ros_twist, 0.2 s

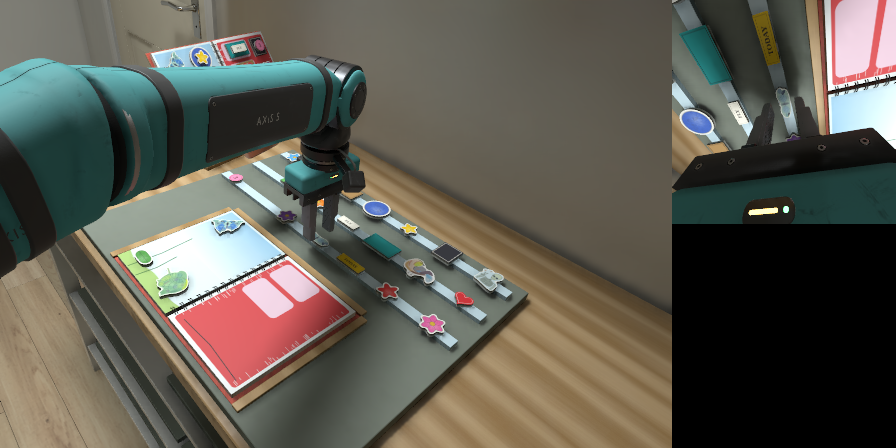R 795 190 52, 0 0 -100, -100 10 0, 30. Camera 345 -199 492, 64 50 -59, 66 -74 9

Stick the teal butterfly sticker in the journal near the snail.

twist: {linear: {x: 0.001, y: 0.007, z: -0.045}, angular: {x: 0.00, y: 0.00, z: 0.00}}
gripper: {position: 0.030}
